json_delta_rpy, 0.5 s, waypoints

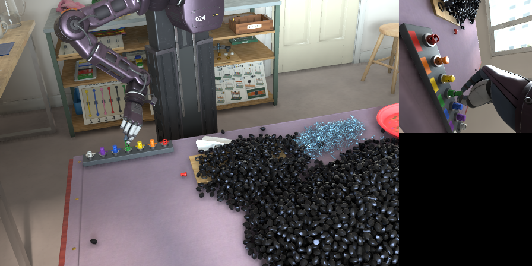R 258 -407 64, -2 -56 -83, 99 -14 7, 3, tips 12 28 105, 14 50 106, 5 37 60, -8 34 54, -18 33 48. Base. Camera 1402 -781 733, -76 42 -49, 52 85 -7

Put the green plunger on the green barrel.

{"arm": {"position": {"x": 0.0, "y": 0.3, "z": -7.3}, "rotation": {"roll": 0.1, "pitch": -0.1, "yaw": -0.3}, "grip": 0.01, "thumb": {"thumb_x": 0.5, "thumb_y": 4.7, "thumb_z": -1.1}, "index": {"index_x": 0.6, "index_y": -4.8, "index_z": -1.2}, "middle": {"middle_x": 0.0, "middle_y": 0.0, "middle_z": 0.5}, "ring": {"ring_x": 0.0, "ring_y": 0.0, "ring_z": 0.6}, "little": {"little_x": 0.2, "little_y": 0.0, "little_z": 0.6}}, "base": {"forward": 0.2, "left": 0.0, "turn_left": 0.0}}
